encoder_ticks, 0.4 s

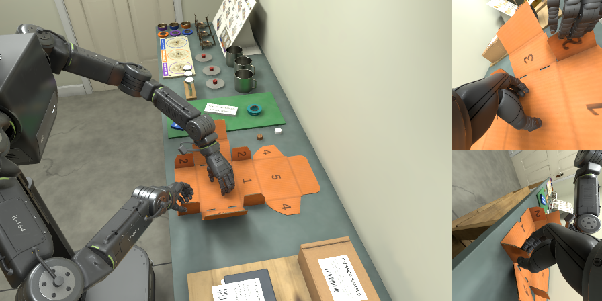R joints 43 54 -77 116 49 -32 -37, 439 -105 54, 50 2 -86, -3 100 0, 15, tips 13 27 103, 17 53 105, 4 56 105, -10 58 102, -24 59 92. L joints 52 19 -74 71 65 -44 -15, 549 -9 15, 0 -1 -100, -50 87 -1, 55, tips 12 -5 104, 17 -73 106, 3 -72 105, -10 -74 102, -23 -74 92. Torso joints 831. Base. Camera 493 -759 889, 8 72 -69, 99 -13 -2
2537,2664,1170,3364,2609,1681,1629,15,13,27,103,17,53,105,4,56,105,-10,58,102,-24,59,92,2638,2267,1209,2859,2786,1549,1876,55,12,-5,104,17,-73,106,3,-72,105,-10,-74,102,-23,-74,92,831,0,0,2048

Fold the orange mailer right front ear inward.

2537,2661,1168,3355,2612,1685,1623,11,13,27,105,17,50,105,4,51,105,-10,52,102,-24,54,92,2630,2257,1206,2832,2794,1561,1856,57,13,-8,105,18,-75,105,3,-80,106,-10,-74,102,-23,-76,91,829,0,0,2048
